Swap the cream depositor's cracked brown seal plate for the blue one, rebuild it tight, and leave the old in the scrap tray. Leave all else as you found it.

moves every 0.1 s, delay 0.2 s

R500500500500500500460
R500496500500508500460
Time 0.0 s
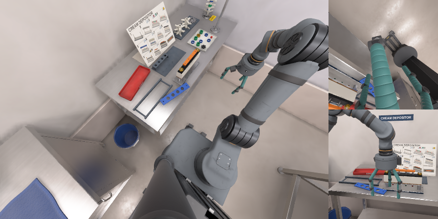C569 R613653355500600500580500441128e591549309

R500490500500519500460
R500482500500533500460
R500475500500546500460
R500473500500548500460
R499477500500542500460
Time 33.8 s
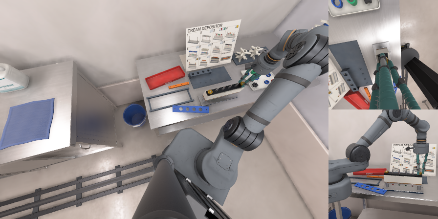C569 R635655358500600500586500448028e605558312

R500500500500446500500
R500500500500447500500
R500500500500446500500
R500500500500446500500
R500500500501446500500
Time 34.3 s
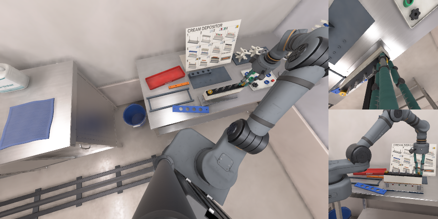C569 R635655358500600500594500535028e606559311

R500500500501446500500
R500500500500447500500
R500500500500446500500
R500500500501448500500
R500500500500455500500
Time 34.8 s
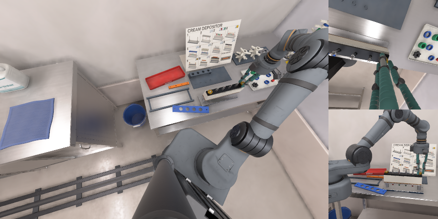C569 R635655358500600500511500599028e608560309

R500500500500466500500
R500500500501480500500
hold
R500500500500499500500
hold
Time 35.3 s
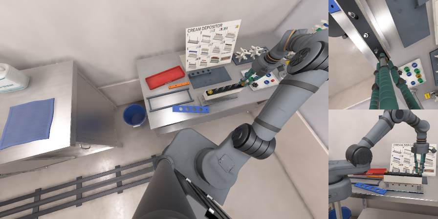C569 R635655358500600500452500588028e608560309

hold
R500500500500512500510
R500500500500525500508
R500500500500538500500
R500500500500549500500
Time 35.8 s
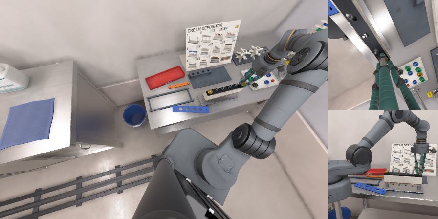C569 R635655358500600500462500592030e608560309

R500500500500555500500
R500500500500556500500
R500500500500555500500
R500499500500555500500
R500499500500555500500
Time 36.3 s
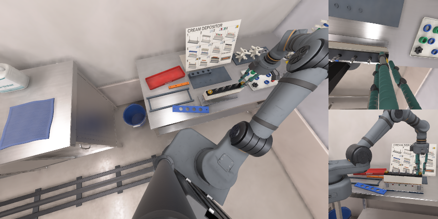C569 R635655358500600501552499586036e607559310

R500500500500555500500
R500501500500555500500
R499500500500555500500
R500500500500556500500
R500500500500555500500
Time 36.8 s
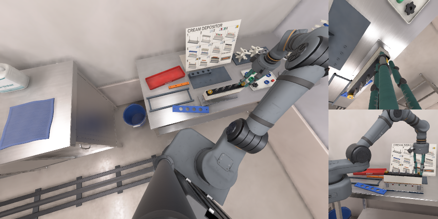C569 R635655358500600501600500500036e606558311

R500500500500555500500
R500500500500556500500
R500500500500555500500
R500500500500555500500
R500500500500555500500
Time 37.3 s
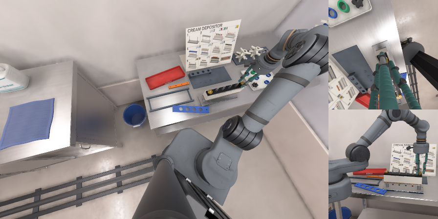C569 R635654358500600501551500414036e604558312

R500500500500556500500
R500500500500555500500
R500500500500555500500
R500500500500555500500
R500500500500555500500
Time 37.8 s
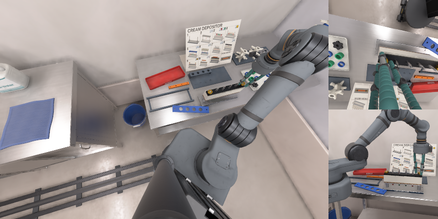C569 R635654358500600501453501412036e602558314

R500500500500555500500
R500500500500552500500
R500500500500535500500
R500500500500515500480
R500500500500497500500
